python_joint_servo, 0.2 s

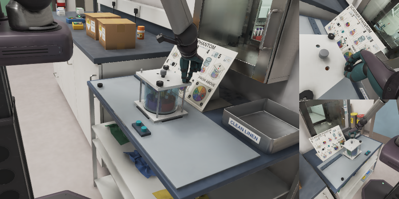R joints 38 61 31 96 48 13 -111, 586 -28 957, 4 4 -100, 77 63 5, 17, tips 15 30 124, 23 61 125, 6 64 125, -9 40 59, -21 40 53. Torso joints 853. Base. Camera 48 -814 1317, 39 81 -44, 91 -41 6
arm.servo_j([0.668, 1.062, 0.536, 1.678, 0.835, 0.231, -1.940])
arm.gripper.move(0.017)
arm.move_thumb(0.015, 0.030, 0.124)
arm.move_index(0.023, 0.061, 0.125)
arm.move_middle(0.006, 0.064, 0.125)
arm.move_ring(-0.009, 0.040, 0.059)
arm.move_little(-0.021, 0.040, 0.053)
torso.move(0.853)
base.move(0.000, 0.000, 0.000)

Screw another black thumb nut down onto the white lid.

arm.servo_j([0.676, 1.067, 0.550, 1.685, 0.848, 0.202, -1.939])
arm.gripper.move(0.002)
arm.move_thumb(0.018, 0.059, 0.112)
arm.move_index(0.021, 0.047, 0.120)
arm.move_middle(0.005, 0.049, 0.118)
arm.move_ring(-0.009, 0.041, 0.057)
arm.move_little(-0.021, 0.041, 0.052)
